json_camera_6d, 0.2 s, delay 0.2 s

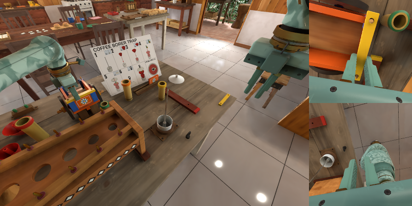R 273 -33 341, 0 71 71, 69 51 -51, 16. L -359 -32 570, 0 71 71, 68 52 -52, 17. Base. Head 0 45. Camera 548, 0 -71 -71
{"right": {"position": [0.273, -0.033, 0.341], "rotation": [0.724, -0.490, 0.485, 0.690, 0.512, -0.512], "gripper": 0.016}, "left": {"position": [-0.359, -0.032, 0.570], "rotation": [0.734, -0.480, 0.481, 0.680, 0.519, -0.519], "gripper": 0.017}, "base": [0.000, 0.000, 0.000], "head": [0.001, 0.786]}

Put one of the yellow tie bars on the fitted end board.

{"right": {"position": [0.273, -0.033, 0.342], "rotation": [0.724, -0.490, 0.486, 0.690, 0.511, -0.513], "gripper": 0.016}, "left": {"position": [-0.359, -0.032, 0.570], "rotation": [0.733, -0.480, 0.481, 0.680, 0.518, -0.519], "gripper": 0.030}, "base": [0.000, 0.000, 0.000], "head": [0.000, 0.786]}
